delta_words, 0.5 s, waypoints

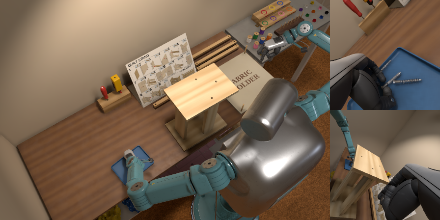R 448 1134 950, -32 94 -13, -94 -33 -8, 0, tips 21 44 80, 17 48 125, 6 44 75. L -215 1578 603, 0 100 0, 55 0 -84, 6, tips 17 -32 106, 18 -62 108, 6 -43 74. Base. Camera 2397, -2 86 51, 100 2 0

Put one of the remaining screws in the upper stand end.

R right 0t500500501i500500500m500500500 L down 1 tipaway 0 close 6t500495500i500508500m500500500 B500500500
